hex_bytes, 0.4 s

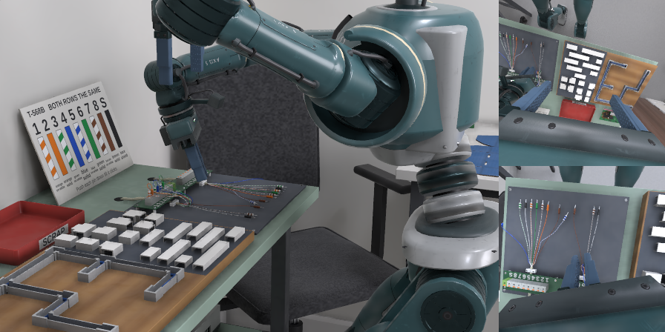R -94 500 1573, 33 94 -2, -3 -1 -100, 11. L -108 250 1338, 0 100 0, -35 0 -94, 110. Base. Camera 1376, 0 29 96, 100 -1 0

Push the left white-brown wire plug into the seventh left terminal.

8C38988FC734B0F970E74800800800800800800000800800800
